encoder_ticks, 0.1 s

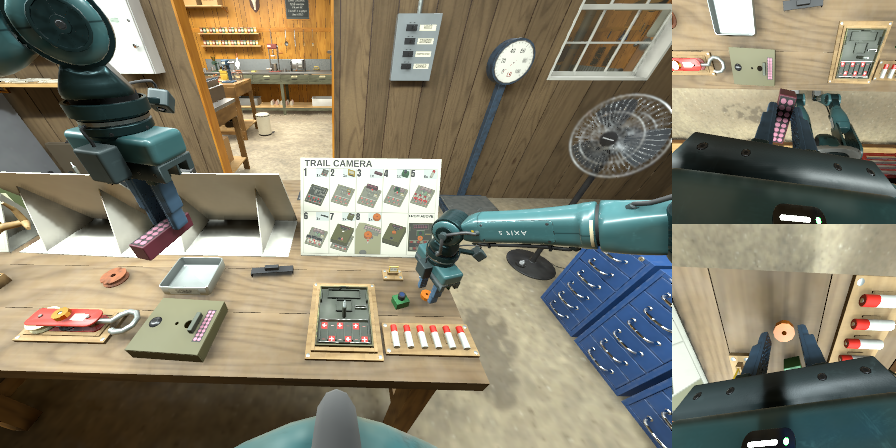R joints 95 39 -123 87 -84 60 -58, 500 -236 889, 0 0 -100, -97 -24 0, 38. L joints 134 53 -110 111 118 -97 41, 388 237 1203, 2 2 -100, -24 -97 -2, 21. Torso joints 457. Base. Head 0 37. Camera 116 0 1398, 80 0 -61, 0 -100 0
3133,2487,643,3041,1096,2733,1384,38,3574,2654,800,3310,3390,946,2513,21,457,0,0,2048,2049,2472

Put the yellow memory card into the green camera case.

3170,2479,667,3041,1124,2781,1393,22,3573,2654,800,3310,3389,946,2512,10,457,0,0,2048,2050,2471
